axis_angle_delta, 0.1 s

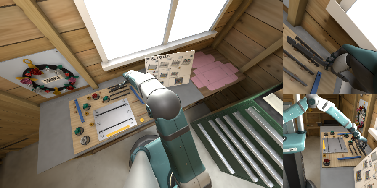R 72 698 908, 0 1 -100, 4 100 1, 0, tips 15 39 124, 24 52 126, 6 53 124. Base. Head 63 63. Camera -31 230 1585, 21 41 -89, 89 -45 0

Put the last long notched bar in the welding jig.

position: -1.9 -4.9 0.2; rotation: 0.65 0.70 0.29 1.1; thumb: 0.3 2.4 -1.0; index: -0.4 -1.4 -0.6; middle: -0.1 -1.0 -0.5
base: 0.0 0.0 0.0
